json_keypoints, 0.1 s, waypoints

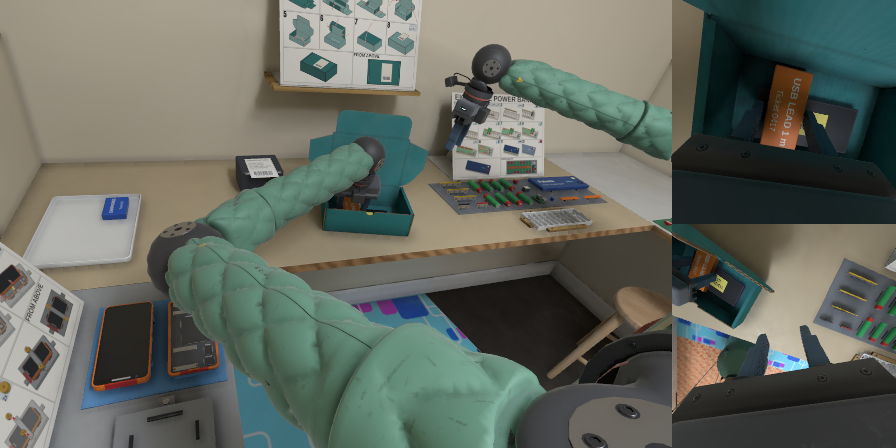R 760 -423 232, 12 5 -99, 32 -95 -1, 44. L 845 -183 31, 31 -18 -93, -49 -87 0, 56. Base. Camera 122 426 600, 66 -51 -56, -54 -83 13
{"right": {"points": [745.8, -430.0, 350.9, 749.3, -393.0, 232.4, 770.1, -453.8, 231.4]}, "left": {"points": [807.6, -161.4, 142.5, 826.6, -216.1, 30.8, 863.7, -149.9, 30.5]}, "base": [0.0, 0.0, 0.000]}

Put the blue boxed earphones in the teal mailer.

{"right": {"points": [745.3, -429.4, 350.9, 749.5, -392.6, 232.3, 770.1, -453.5, 231.5]}, "left": {"points": [808.1, -161.2, 159.5, 827.2, -216.1, 47.9, 864.3, -149.8, 47.5]}, "base": [0.1, 0.0, 0.000]}
